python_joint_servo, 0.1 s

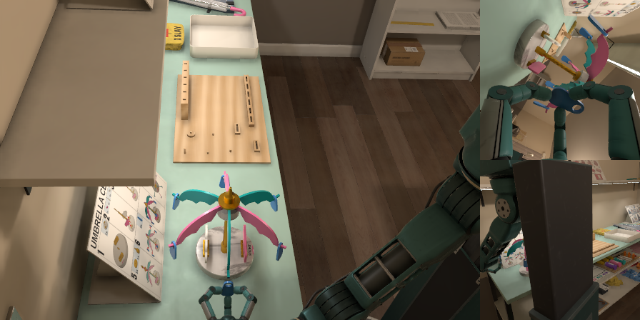R joints -9 41 49 -40 -110 108, 515 -132 147, -30 -95 -11, 2 -12 99, 31, tips 0 -23 136, 21 12 136, -21 12 137. Torso joints 699. Base. Camera 733 374 1183, -27 -64 -72, -95 32 7
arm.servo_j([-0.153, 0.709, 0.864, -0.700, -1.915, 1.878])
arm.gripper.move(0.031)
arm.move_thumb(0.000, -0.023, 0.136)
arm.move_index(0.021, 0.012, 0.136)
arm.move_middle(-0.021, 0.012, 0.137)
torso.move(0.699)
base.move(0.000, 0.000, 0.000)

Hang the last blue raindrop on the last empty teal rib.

arm.servo_j([-0.148, 0.712, 0.838, -0.702, -1.915, 1.865])
arm.gripper.move(0.016)
arm.move_thumb(0.000, -0.022, 0.135)
arm.move_index(0.016, 0.009, 0.134)
arm.move_middle(-0.016, 0.009, 0.134)
